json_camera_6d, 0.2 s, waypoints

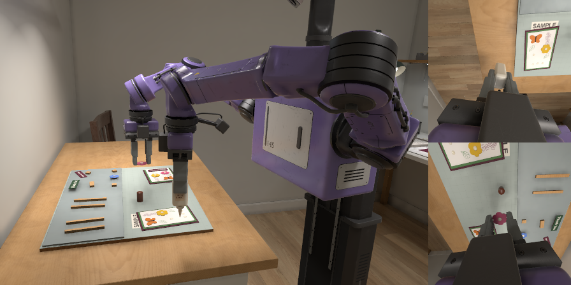R -219 53 979, -4 97 25, -93 6 -35, 29. L -73 92 707, -4 97 25, -5 -26 97, 23. Base. Camera 1268, 4 -97 -25
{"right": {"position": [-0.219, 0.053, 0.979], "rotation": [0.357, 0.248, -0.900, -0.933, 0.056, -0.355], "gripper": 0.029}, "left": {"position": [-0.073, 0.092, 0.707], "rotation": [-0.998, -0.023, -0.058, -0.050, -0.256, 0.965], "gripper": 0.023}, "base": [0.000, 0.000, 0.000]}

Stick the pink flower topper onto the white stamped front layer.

{"right": {"position": [-0.181, 0.075, 0.929], "rotation": [0.358, 0.245, -0.901, -0.933, 0.055, -0.356], "gripper": 0.026}, "left": {"position": [-0.070, 0.097, 0.637], "rotation": [-0.997, -0.022, -0.067, -0.060, -0.248, 0.967], "gripper": 0.000}, "base": [0.000, 0.000, 0.000]}
